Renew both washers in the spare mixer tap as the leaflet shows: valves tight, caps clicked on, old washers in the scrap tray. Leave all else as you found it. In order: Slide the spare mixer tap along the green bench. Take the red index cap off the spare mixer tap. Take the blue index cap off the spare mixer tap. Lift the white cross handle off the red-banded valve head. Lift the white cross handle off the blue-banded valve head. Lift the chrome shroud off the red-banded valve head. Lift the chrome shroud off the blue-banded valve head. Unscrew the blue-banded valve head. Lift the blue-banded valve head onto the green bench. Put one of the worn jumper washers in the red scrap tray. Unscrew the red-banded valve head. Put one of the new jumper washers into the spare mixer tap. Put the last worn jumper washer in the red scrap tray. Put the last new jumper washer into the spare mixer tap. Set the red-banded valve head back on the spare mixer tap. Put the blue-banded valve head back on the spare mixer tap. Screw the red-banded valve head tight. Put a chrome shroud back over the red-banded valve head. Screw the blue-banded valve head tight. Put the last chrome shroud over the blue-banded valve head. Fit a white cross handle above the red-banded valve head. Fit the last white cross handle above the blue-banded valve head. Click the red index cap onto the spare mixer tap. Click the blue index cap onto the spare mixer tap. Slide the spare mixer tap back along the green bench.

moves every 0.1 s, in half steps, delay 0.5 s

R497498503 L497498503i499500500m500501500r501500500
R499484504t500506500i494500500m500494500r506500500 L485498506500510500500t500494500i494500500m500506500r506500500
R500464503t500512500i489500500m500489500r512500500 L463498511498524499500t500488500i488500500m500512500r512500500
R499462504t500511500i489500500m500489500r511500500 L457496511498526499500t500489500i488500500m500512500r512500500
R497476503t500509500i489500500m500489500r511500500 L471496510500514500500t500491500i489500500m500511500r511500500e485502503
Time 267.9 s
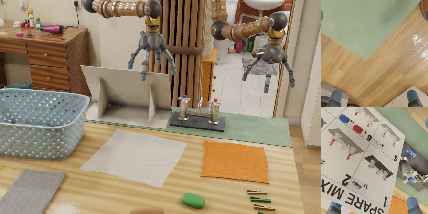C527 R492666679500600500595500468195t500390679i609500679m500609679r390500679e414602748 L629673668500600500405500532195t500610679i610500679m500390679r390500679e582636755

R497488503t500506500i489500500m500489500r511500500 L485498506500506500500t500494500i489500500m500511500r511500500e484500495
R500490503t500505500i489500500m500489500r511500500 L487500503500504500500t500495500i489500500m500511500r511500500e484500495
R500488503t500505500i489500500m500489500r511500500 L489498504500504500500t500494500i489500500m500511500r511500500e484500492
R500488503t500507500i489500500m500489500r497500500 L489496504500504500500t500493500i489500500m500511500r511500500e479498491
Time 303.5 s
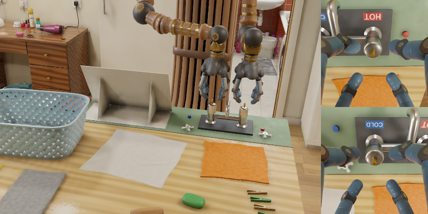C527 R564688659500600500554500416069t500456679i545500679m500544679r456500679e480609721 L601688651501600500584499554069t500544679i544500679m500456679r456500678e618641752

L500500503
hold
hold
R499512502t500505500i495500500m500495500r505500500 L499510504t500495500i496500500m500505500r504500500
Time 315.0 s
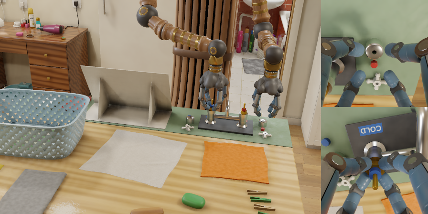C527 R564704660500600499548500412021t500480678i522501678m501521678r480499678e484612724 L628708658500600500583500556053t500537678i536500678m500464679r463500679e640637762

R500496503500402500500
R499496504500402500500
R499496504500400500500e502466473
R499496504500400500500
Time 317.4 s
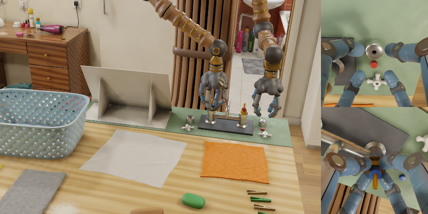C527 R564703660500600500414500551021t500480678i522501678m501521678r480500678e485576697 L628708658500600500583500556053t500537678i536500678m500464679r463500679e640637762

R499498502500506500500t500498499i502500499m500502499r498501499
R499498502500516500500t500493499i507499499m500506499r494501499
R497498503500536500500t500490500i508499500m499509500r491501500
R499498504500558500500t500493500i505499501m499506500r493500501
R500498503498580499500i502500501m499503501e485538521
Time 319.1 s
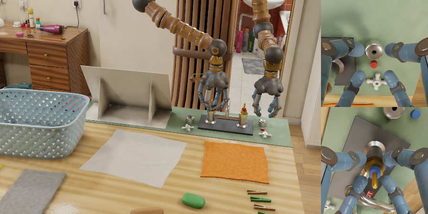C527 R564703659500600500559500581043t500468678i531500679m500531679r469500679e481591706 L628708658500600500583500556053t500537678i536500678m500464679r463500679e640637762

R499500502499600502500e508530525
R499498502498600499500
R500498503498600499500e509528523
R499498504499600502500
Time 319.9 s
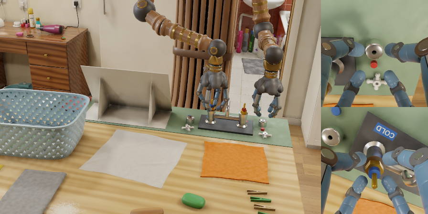C527 R564703659501600500582500443043t500468678i531500679m500531679r469500679e481605717 L628708658500600500583500556053t500537678i536500678m500464679r463500679e640637762

R499500504499564502500
R497500503497524500500e503502503
hold
R499498502
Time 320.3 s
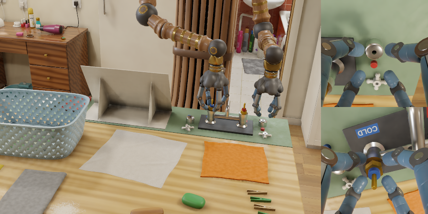C527 R564703659500600501518501402043t500468678i531500679m500531679r469500679e484611723 L628708658500600500583500556053t500537678i536500678m500464679r463500679e640637762

Rt500501500i498500500m500497500r502500500
R500496503500498500500t500504500i495500500m500495500r505500500
Rm500495500
R499498502500498500500t500504501i495500500m500494500r505500500
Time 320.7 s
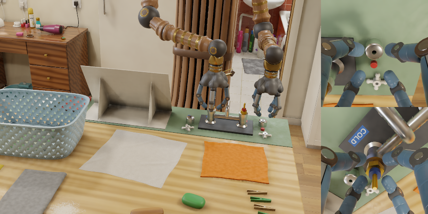C527 R564703660500600500479500402043t500468678i531500679m500531679r469500679e486615727 L628708658500600500583500556053t500537678i536500678m500464679r463500679e640637762

Rt500504501i495500500m500494500r505500500
R497498503500498500500t500504500i495500500m500494500r505500500
R499498504500496500500t500506500i495500500m500497500r505500500
R499498504500484500500t500506500i495500500m500499499r505500500
R500498503500466500500t500503498i496500498m500494497r504500498
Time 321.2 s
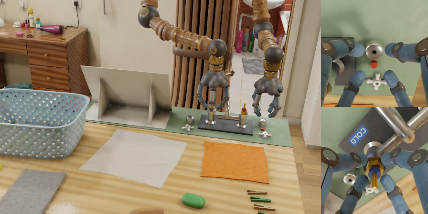C527 R564703660500600500480500402036t500471678i528500679m500528679r472500679e486615727 L628708658500600500583500556053t500537678i536500678m500464679r463500679e640637762

R499498502500444500500t500508494i487499492m500483491r514500492
R499500502500424500500t500514491i478498487m500474486r523501486e487476474
R499498502501410498500t500517490i475498484m500472483r527502483
R499496504501402498500m500473484r526503484
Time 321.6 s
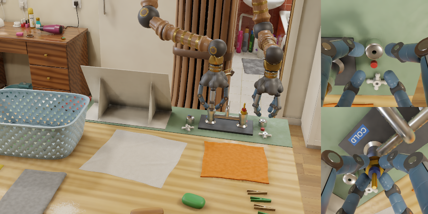C527 R564703659500600500482500402028t500475679i523500679m500524680r477500679e486615726 L628708658500600500583500556053t500537678i536500678m500464679r463500679e640637762

R499496504500398500500m500474485e490466468
R497496503500398500500i476497486
R497496503501400498500r525504484
R497496503501400498500e497464469
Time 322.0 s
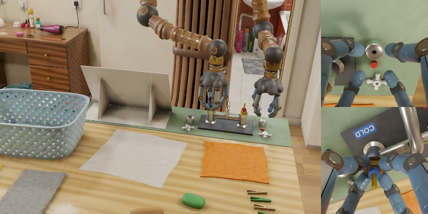C527 R564703659499600500522500403024t500478678i521501678m500521679r479498679e484611723 L628708658500600500583500556053t500537678i536500678m500464679r463500679e640637762

R499496502500400500500
R499496502500400500500
R497496503500400500500e503466471
R497496503500398500500i476496485r525505485
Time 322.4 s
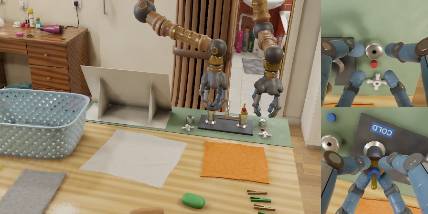C527 R564703659500600499584500446023t500478678i521501678m500521679r479498678e481605717 L628708658500600500583500556053t500537678i536500678m500464679r463500679e640637762

R499496502500398500500
R499496502500400500500e507468475
R499496502500402500500
R499496502500404500500
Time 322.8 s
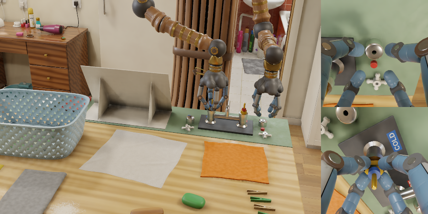C527 R564703659500600500598500520023t500478678i521501678m500521679r479498678e480598711 L628708658500600500583500556053t500537678i536500678m500464679r463500679e640637762

R499496502500404500500r525506484e511472480
R499496502500404500500
R499496502498404499500
R499496502498404499500e507476485
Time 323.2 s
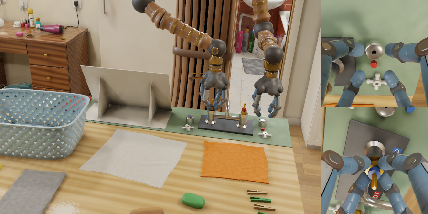C527 R564703660500600500556500583023t500478678i521501678m501521679r479499678e480591706 L628708658500600500583500556053t500537678i536500678m500464679r463500679e640637762

R499496502500404500500
R500496503500404500500e513474485
R500496503500426500500e517470483
R500496503500466500500i475495485m499475485r525506484
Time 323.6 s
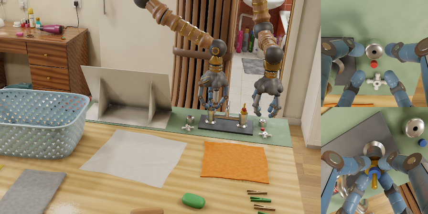C527 R564703660500600501485499599023t500478678i521501678m501521679r479499678e482585702 L628708658500600500583500556053t500537678i536500678m500464679r463500679e640637762

hold
hold
Rt500512494i481496489m499480489r519504489
R499496502498502499500t500504498i493499497m500493497r507502497
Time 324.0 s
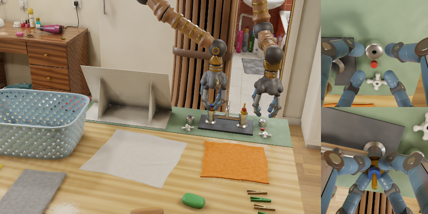C527 R564703660500600500422499563023t500478678i521501678m501521679r479499678e483579698 L628708658500600500583500556053t500537678i536500678m500464679r463500679e640637762

Rt500499500i501500500m500501500r499500500
R500496503500502500500t500499500i501500500m500501500r499500500
R500498503500506500500t500498499i501500499m500501499r498500499
R499498502500512500500t500498499i502500499m500501499r498500499
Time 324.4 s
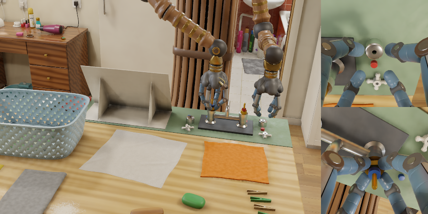C527 R564703660499600500414499550023t500478678i521501678m501521679r479499678e485577697 L628708658500600500583500556053t500537678i536500678m500464679r463500679e640637762

R499498502500532500500t500494500i506499500m499506500r493500500
R500498503500554500500t500494501i508499501m499509500r493501501
R499500504498576499500i506499501m498509499e487540523
R497500503498590499500m499504499
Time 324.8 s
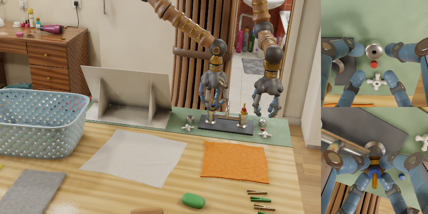C527 R564703660499600500414499552028t500476678i523501679m501524680r477499679e484577697 L628708658500600500583500556053t500537678i536500678m500464679r463500679e640637762

R496500505500594500500m499500500r498500500
R497498503500596500500
R500498503500596500500
R500500503499596502500m500499500e503524515
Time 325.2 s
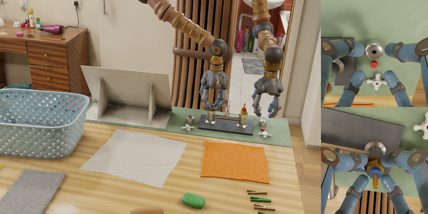C527 R565703659500600500435499576040t500470678i529500679m501530679r471500679e484579698 L628708658500600500583500556053t500537678i536500678m500464679r463500679e640637762

R497500503499596502500
R499498502500598500500
R499498504500600500500e502528520
R499498504499600502500
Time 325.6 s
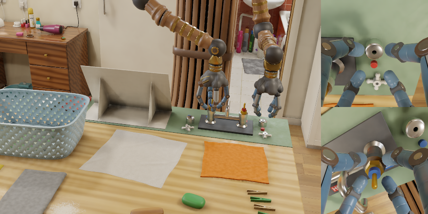C527 R564703660501600501502499600043t500469679i531500679m500532679r469500679e481587703 L628708658500600500583500556053t500537678i536500678m500464679r463500679e640637762

R500498503499600502500
R500500503500600500500e507530524
R499500502500600500500
R499498502499600502500
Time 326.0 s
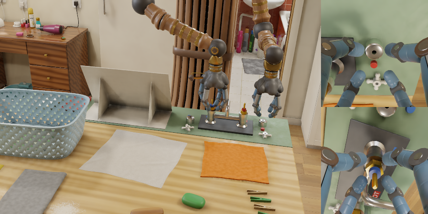C527 R564703659500600501570499571042t500469679i531500679m500531679r469500679e480594708 L628708658500600500583500556053t500537678i536500678m500464679r463500679e640637762

R497500503499600502500e510530526
R497500503498600499500
R499498502498600499500e513528526
R499498504499602502500
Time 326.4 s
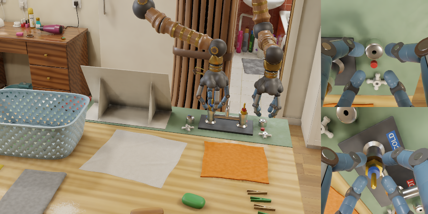C527 R564703659500600501600500502042t500469679i531500679m500531679r469500679e480600713 L628708658500600500583500556053t500537678i536500678m500464679r463500679e640637762

R500498503499604502500
R499500504500606500500e520526526
R500500503500600500500
R499500502499564502500
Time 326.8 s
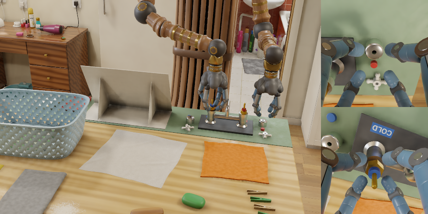C527 R564703659501600500573500431042t500469679i531500679m500531679r469500679e482608719 L628708658500600500583500556053t500537678i536500678m500464679r463500679e640638762

R497498503497522500500
hold
hold
Rt500502500i497500500m500498500r502500500
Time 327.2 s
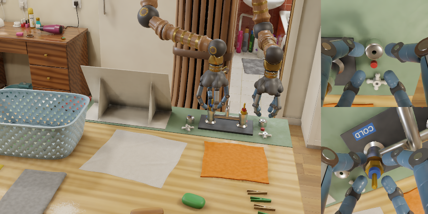C527 R564703659500600501501501400042t500469679i531500679m500531679r469500679e486614726 L628708658500600500583500556053t500537678i536500678m500464679r463500679e640637762

Rt500504500i495500500m500495500r505500500
R500498503500498500500t500504500i495500500
Rt500504500i494500500m500495500r505500500
R499498502500498500500t500504500i494500500m500495500r505500500
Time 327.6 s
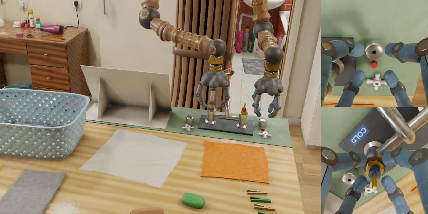C527 R564703660500600500482500402042t500469679i531500679m500531679r469500679e487616729 L628708658500600500583500556053t500537678i536500678m500464679r463500679e640637762

R497498503500494500500t500504500i494500500m500495500r505500500
R497498503500482500500t500505500i494500499m500495500r505500500
R499498502500466500500t500499500i499500500m500500499r505500500
R499498502500442500500t500503498i494500497m501494497r505500498e491480477
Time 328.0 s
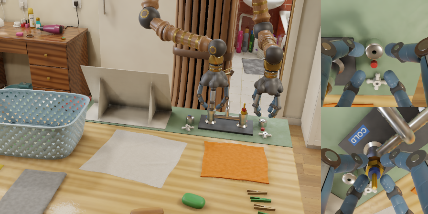C527 R564703660500600500483500401034t500473679i527500679m500527679r473500679e487616728 L628708658500600500583500556053t500537678i536500678m500464679r463500679e640637762

R497500503500422500500t500510494i484500492m501485492r514501492
R500498503500408500500t500517491i475499485m501476487r523501486
R500498503500402500500t500518490i472498483m500474485r525502484e487468466
R499496502500400500500t500517491m501475485
